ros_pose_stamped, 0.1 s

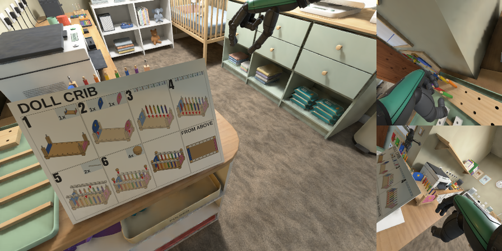R 654 -24 280, 8 28 -96, 27 92 30, 34, tips 15 22 124, 24 71 125, 6 71 125, -10 40 66, -21 39 60. L 351 802 170, 1 1 -100, 10 -99 -1, 16, tips 17 -25 106, 17 -69 107, 7 -43 74, -10 -40 66, -21 -39 60. Base. Head 11 34. Camera 169 19 457, 69 16 -71, 19 -98 -4
right_pose: {position: {x: 0.6536, y: -0.0239, z: 0.2805}, orientation: {x: 0.141, y: 0.979, z: 0.148, w: 0.019}}
right_gripper: {position: 0.0337}
right_thumb: {thumb_x: 0.0149, thumb_y: 0.0222, thumb_z: 0.1243}
right_index: {index_x: 0.0237, index_y: 0.0708, index_z: 0.1251}
right_middle: {middle_x: 0.0061, middle_y: 0.0710, middle_z: 0.1248}
right_ring: {ring_x: -0.0097, ring_y: 0.0402, ring_z: 0.0657}
right_little: {little_x: -0.0214, little_y: 0.0393, little_z: 0.0596}
left_pose: {position: {x: 0.3515, y: 0.8021, z: 0.1697}, orientation: {x: -0.999, y: -0.052, z: -0.005, w: 0.006}}
left_gripper: {position: 0.0163}
left_thumb: {thumb_x: 0.0172, thumb_y: -0.0247, thumb_z: 0.1065}
left_index: {index_x: 0.0173, index_y: -0.0686, index_z: 0.1073}
left_middle: {middle_x: 0.0065, middle_y: -0.0435, middle_z: 0.0741}
left_ring: {ring_x: -0.0099, ring_y: -0.0404, ring_z: 0.0658}
left_little: {little_x: -0.0213, little_y: -0.0393, little_z: 0.0597}
base: {forward: 0.0000, left: 0.0000, turn_left: 0.000}
head: {pan: 0.199, tilt: 0.599}

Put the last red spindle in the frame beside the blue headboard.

right_pose: {position: {x: 0.6541, y: -0.0248, z: 0.2802}, orientation: {x: 0.141, y: 0.979, z: 0.148, w: 0.019}}
right_gripper: {position: 0.0335}
right_thumb: {thumb_x: 0.0150, thumb_y: 0.0223, thumb_z: 0.1243}
right_index: {index_x: 0.0236, index_y: 0.0706, index_z: 0.1251}
right_ring: {ring_x: -0.0097, ring_y: 0.0396, ring_z: 0.0657}
right_little: {little_x: -0.0209, little_y: 0.0391, little_z: 0.0596}
left_pose: {position: {x: 0.3519, y: 0.8015, z: 0.1702}, orientation: {x: -0.999, y: -0.052, z: -0.005, w: 0.006}}
left_thumb: {thumb_x: 0.0172, thumb_y: -0.0247, thumb_z: 0.1064}
left_middle: {middle_x: 0.0065, middle_y: -0.0435, middle_z: 0.0742}
left_ring: {ring_x: -0.0099, ring_y: -0.0405, ring_z: 0.0658}
left_little: {little_x: -0.0210, little_y: -0.0394, little_z: 0.0597}
base: {forward: -0.0246, left: 0.0297, turn_left: -0.001}
